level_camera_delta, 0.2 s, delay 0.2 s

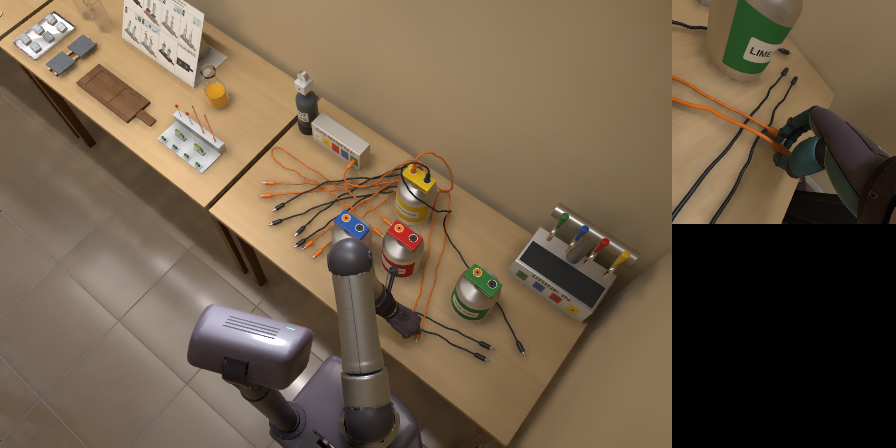R 147 1755 474, -1 100 -1, 91 0 -42, 10, tips 15 34 124, 24 59 125, 6 59 125, -11 42 56, -22 41 51. Base. Camera 2588, -3 91 42, 100 4 0

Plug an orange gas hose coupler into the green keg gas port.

R516367508510503494490t503524490i497488496m500489495r500500500l500500500 B500500500
